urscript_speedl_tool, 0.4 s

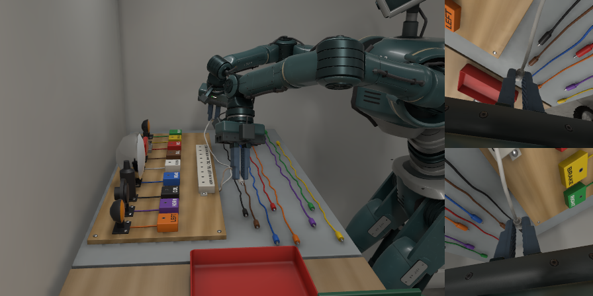R -32 380 1541, -10 90 43, -96 -20 19, 11. L 42 381 990, 0 90 -43, 91 18 38, 11. Base. Camera 494, 0 30 95, 100 0 0

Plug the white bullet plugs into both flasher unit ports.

speedl(in_tool([0.126, 0.006, -0.114, 0.00, 0.71, 0.73]), a=5) # right
rq_move(255) # right
speedl(in_tool([0.082, 0.037, -0.103, 0.00, 0.73, -0.69]), a=5) # left
rq_move(255) # left
set_base([0.000, 0.000, 0.000])
